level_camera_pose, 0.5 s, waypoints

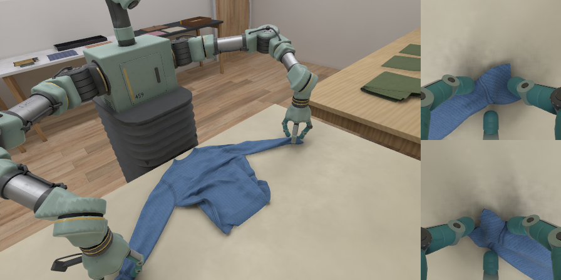R -263 578 253, 0 100 0, 22 0 98, 42, tips 0 -29 147, 25 14 147, -25 14 146. L 301 578 770, 0 100 0, 99 0 13, 42, tips 0 29 147, 25 -14 146, -25 -14 146. Base. Camera 601, -5 59 80, 100 8 0
R434644313500600500522500598042t500500500i500500500m500500500 L575645443500600500599500513042t500500500i500500500m500500500 B500500500

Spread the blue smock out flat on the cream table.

R436630312500600500517500599041t500499500 L576631440500600500600500508042
